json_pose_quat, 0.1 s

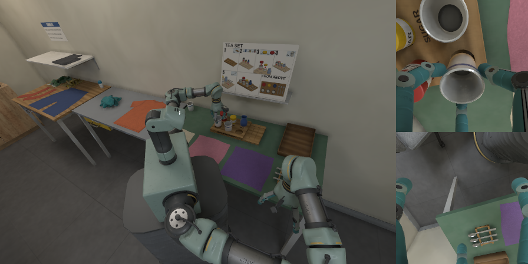R 410 -190 197, 0 0 -100, 0 100 0, 142, tips 0 -82 147, 71 41 147, -71 41 147. L 346 543 99, 0 0 -100, -44 -90 0, 51, tips 0 34 146, 29 -17 146, -29 -17 146. Base. Camera 120 -455 892, 5 75 -66, 98 -18 -13
{"right": {"position": [0.410, -0.190, 0.197], "rotation": [0.001, 0.000, -1.000, 0.000], "gripper": 0.142, "thumb": [0.000, -0.082, 0.147], "index": [0.071, 0.041, 0.147], "middle": [-0.071, 0.041, 0.147]}, "left": {"position": [0.346, 0.543, 0.099], "rotation": [0.001, 0.974, -0.225, 0.001], "gripper": 0.051, "thumb": [0.000, 0.034, 0.146], "index": [0.029, -0.017, 0.146], "middle": [-0.029, -0.017, 0.146]}, "base": [0.000, 0.000, 0.000]}

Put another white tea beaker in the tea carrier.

{"left": {"position": [0.347, 0.543, 0.088], "gripper": 0.036, "thumb": [0.000, 0.029, 0.145], "index": [0.024, -0.013, 0.144], "middle": [-0.024, -0.013, 0.144]}}
